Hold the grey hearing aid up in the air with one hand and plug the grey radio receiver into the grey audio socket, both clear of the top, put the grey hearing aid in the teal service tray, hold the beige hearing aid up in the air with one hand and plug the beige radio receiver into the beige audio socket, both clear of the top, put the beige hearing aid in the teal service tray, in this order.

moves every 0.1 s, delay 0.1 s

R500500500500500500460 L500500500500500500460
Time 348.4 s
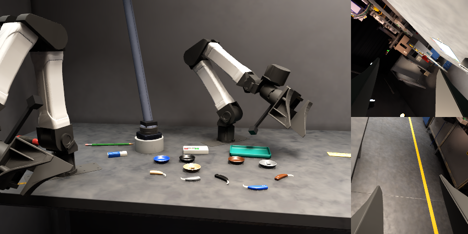C510 R442548388586529459486436424075 L591550461531531410582540542075

R502500500498498501460 L499501499501499502460
R505501500496495503465 L498503498502498504460
R509501499492490505500 L497506496503497507500
R513502498489486507500 L496507494504496509500
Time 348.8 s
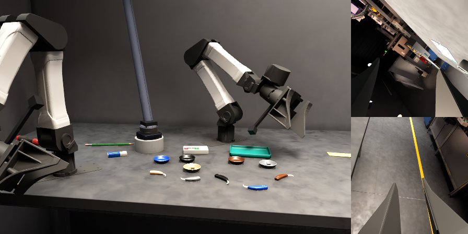C510 R443548388587530461489434426024 L591551461532533411580541544075

R515502498486484508500 L495508494505495511500
R517501499486483507500 L494508494506495510467
R519500501486482506500 L494508495507494509500
R519501501485482504500 L494508495507494508500
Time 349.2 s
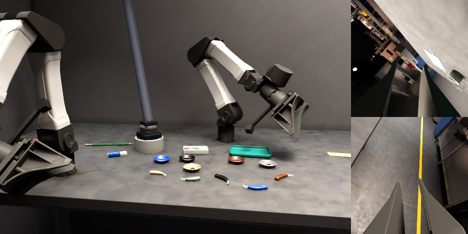C510 R448548387591532472508422437024 L589554459532541415572548550022

R520501501484482503500 L494506496507494506500
R521501501483482501500 L494505498507494504500
R522500502483483499500 L494503499507494502500
R522501503483483497500 L494502499507493500500
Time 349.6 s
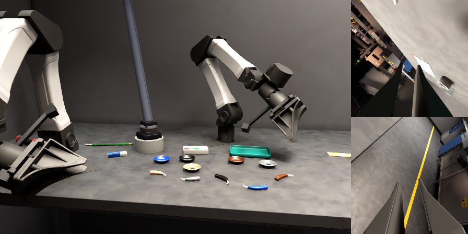C510 R455549387594531486522413457024 L587556458535551421565548559019

R523500505483483496500 L493501499506493499500
R524499505483484495500 L493499499506493498500
R525499506482484495500 L494499500506493498500
R526501506483484495500 L494499500506493498500
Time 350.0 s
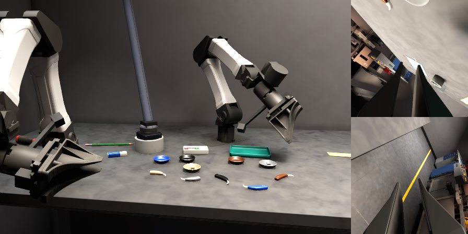C510 R463549389597525499524405480024 L585557458542556429560542568019

R526502506483484496500 L494499500506493498500
R525502506483484496500 L493499500506493499500
R525502507483484497500 L493499500506493499500
R525503507482484497500 L494500500506493499500
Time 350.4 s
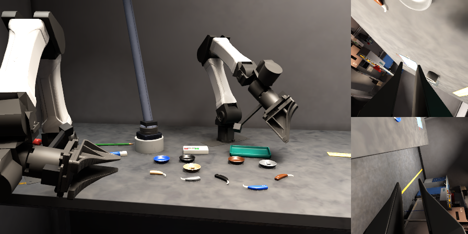C510 R472550391597522513521402505024 L583557458548560437554536576019

R525502508483484498500 L494501501506493499500
R524502509483483498500 L494501500506492499500
R524502509483483498500 L494501500506492499500
R524502508483483498500 L495500500506493499500
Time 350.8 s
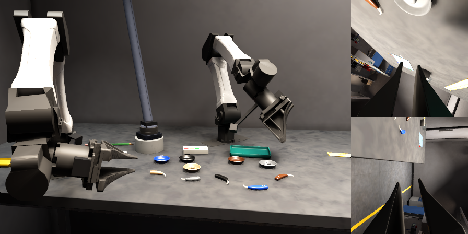C510 R480550393594523527515405529024 L580558458554564446548530583019

R524502508483483498500 L495500500506493499500
R524502507483483497500 L495500500506493499500
R524503508482483497500 L494500499506493499500
R524503507482484497500 L494500499506493498500
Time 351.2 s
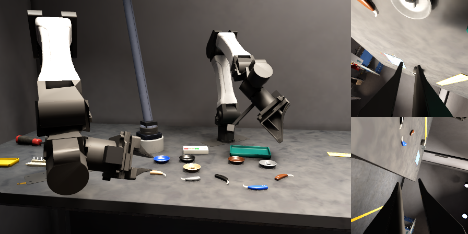C510 R489551396588526539504413550024 L578558458559567455541523588019

R525502509483484497500 L494500499506493498500
R525502510484484497500 L494500499505493498500
R525502510484483498500 L493501500505493498500
R524502510483483498500 L492501499505493497500
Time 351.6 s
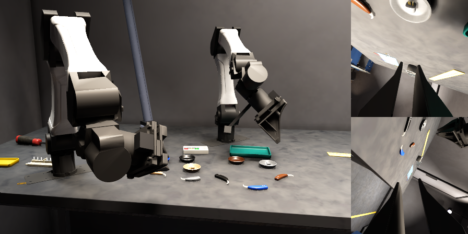C510 R498552398581532549489426566024 L576559458563569465534516593019

R524502509483483498500 L492501500505493497500
R524502509483483498500 L493499500505494497500
R524503508482484498500 L494499501505494498500
R524504508482484498500 L494499500505494498500
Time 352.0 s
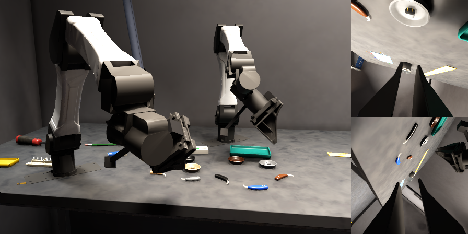C510 R506552401572541557473441576024 L574559458568569474527510596019

R524504508482484499500 L494499500504494497500
R524504508482484499500 L493499500504495497500
R525502508482484498500 L493500500504495497500
R524501509483483498500 L494501500503496498500
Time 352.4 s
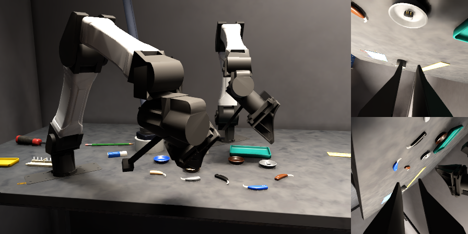C510 R515553404562552559457460581024 L571559458571568482521504598019

R525500511483483497500 L495502500503496498500
R526499513484482496500 L496503500502497498500
R526499516485482494500 L497505499502498498500
R526499520487481493500 L498507499501498498500
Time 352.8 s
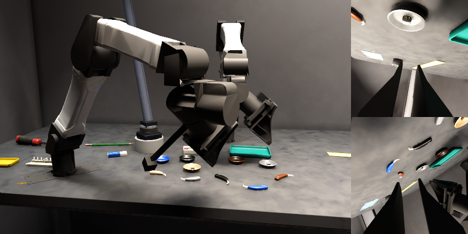C510 R524553407553561559439478576024 L569560459573567488516500599019

R524499523489482493500 L499508499
R523499523490483493500 L499508498
R520499520491485494500 L500508499
R516500517493488495500 L500508500
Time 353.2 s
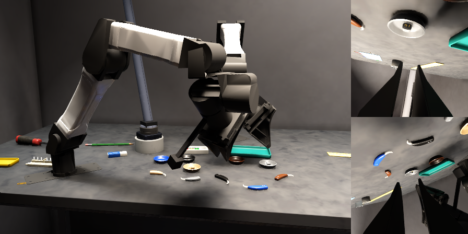C510 R532552415546565561423494564024 L569563458574567489515500599019

R511500512496492497500 L500506501
L500504501
R502501503499498500500
hold
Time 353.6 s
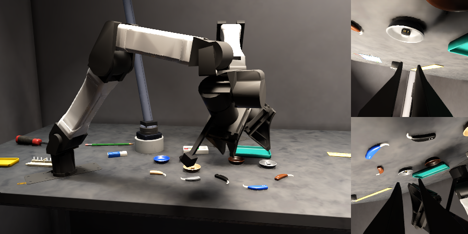C510 R535552418543566562418500557024 L569564458574567489515500599019

hold
L500504498501500500500
L499510495502499501500
L499516492502499502500
L500521491501499502500
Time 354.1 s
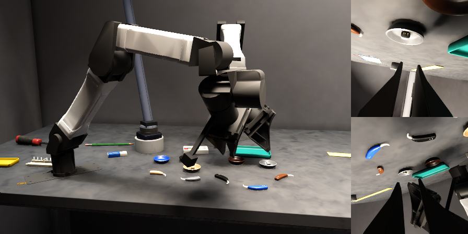C510 R536552418543566562418500557024 L569566458573567490514498599019

L501521493500499502500
L503520496
L503516500
L502512501
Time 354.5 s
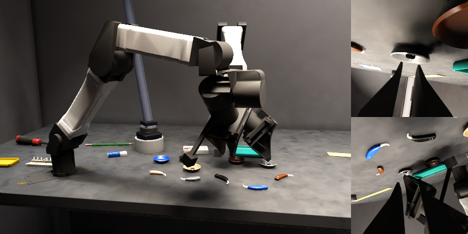C510 R536552418543566562418500557024 L569572455572569491513498599019

L501508501
hold
hold
hold
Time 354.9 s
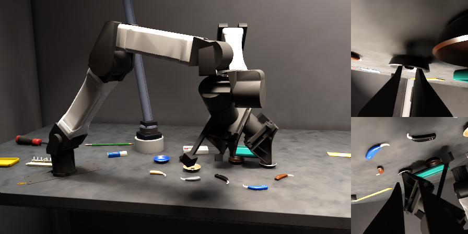C510 R536552418543566562418500557024 L570575455572569491513498599019

L500503502501500500496
hold
L501503502501500500496
hold
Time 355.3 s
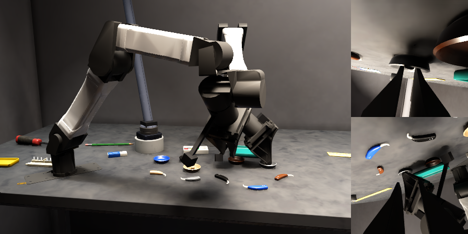C510 R536552418543566562418500557024 L570575455572568491513498599012

L500503502501500501497
hold
L499500501501500501497
L499489501
L497478500501503501500
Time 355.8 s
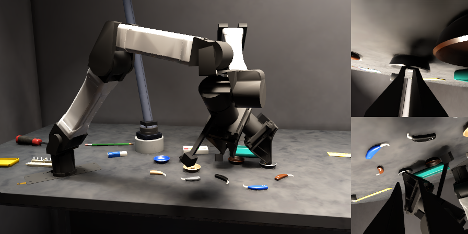C510 R536552418543566562418500557024 L570575455572569491514498599011

L494474494500509502500
L491477489500516502500
L488487488501520502500
L486494486500522502500
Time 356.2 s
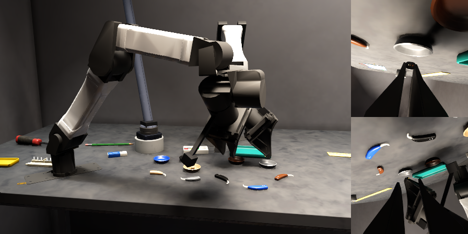C510 R536552418543566562418500557024 L568568454571570486522497597011

L486500487500523502500
L487502487500523501500
L488502488500523501500
L488501488500523501500
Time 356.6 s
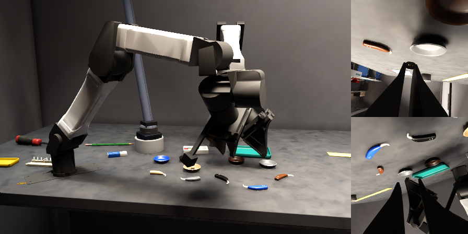C510 R536552418543566562418500557024 L564567450563571469547497588011

L488500489500524501500
L488500489500524501500
L489500489500524502500
L490501489500523502500
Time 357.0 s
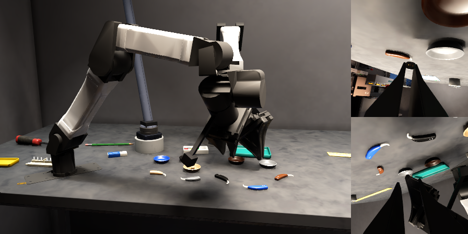C510 R536552418543566562418500557024 L560567446552572453569497572011

L492500490499523502500
L492500491499522502500
L492500491499523501500
L492500491499523501500
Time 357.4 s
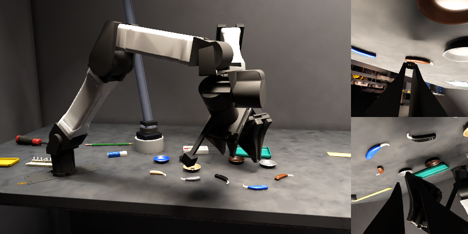C510 R536552418543566562418500557024 L557567442535572441586499551011

L493500492499523501500
L493500493499522501500
L493500494499522501500
L493500495499523501500
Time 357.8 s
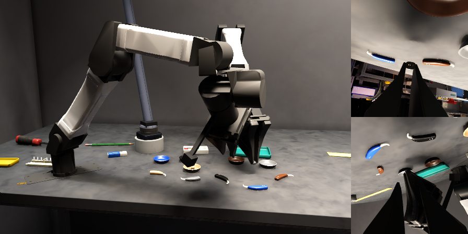C510 R536552418543566562418500557024 L555567439517572433597501526011

L493501494499523501500
L493502494499523501500
L492502493499523500500
L492500493499523500500
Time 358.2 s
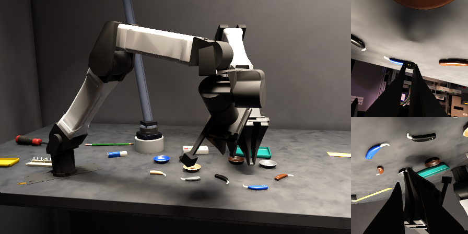C510 R536552418543566562418500557024 L552568437498572430600502499011

L491498491498523500500
L491498491498522501500
L491500492497522501500
L492504493497521502500
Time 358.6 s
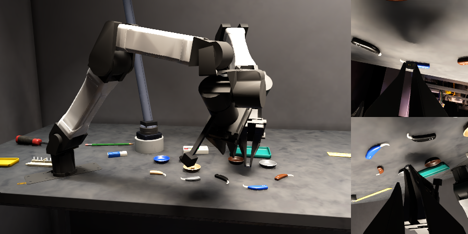C510 R536552418543566562418500557024 L549568435479570432596502472011

L493510495497519502500
L495516496498515502500
L497517497498510501500
L498516498
